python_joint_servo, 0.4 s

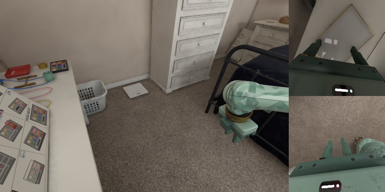R joints 107 76 -106 121 109 -110 -7, 427 -412 54, -2 -27 -96, -100 1 2, 28. L joints 14 61 11 97 83 -101 -120, 487 575 26, 31 17 -93, 48 -88 0, 95. Torso joints 203. Base. Camera 211 -22 488, 76 -19 -62, -25 -97 0
right.servo_j([1.869, 1.321, -1.845, 2.114, 1.904, -1.923, -0.123])
right.gripper.move(0.028)
left.servo_j([0.244, 1.059, 0.197, 1.687, 1.445, -1.767, -2.097])
left.gripper.move(0.095)
torso.move(0.203)
base.move(0.000, 0.000, 0.000)

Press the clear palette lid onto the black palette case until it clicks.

right.servo_j([1.870, 1.320, -1.845, 2.115, 1.906, -1.927, -0.119])
left.servo_j([-0.036, 1.025, 0.461, 1.799, 1.525, -1.750, -2.318])
